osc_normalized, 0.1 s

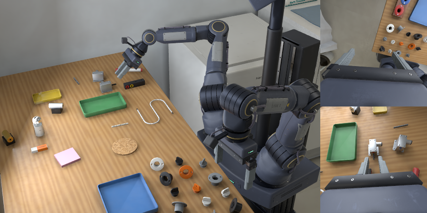R 299 -616 68, 70 -13 -70, -18 -98 0, 27. L 440 349 276, 0 0 -100, 0 -100 0, 110. Base. Camera 1025 972 1065, -42 -71 -57, -85 53 -4

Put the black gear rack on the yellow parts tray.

[0.035, -0.002, -0.050, -0.001, 0.008, 0.000, 0.62, 0.000, 0.000, 0.000, 0.000, 0.000, 0.000, -1.00, 0.000, 0.000, 0.000]
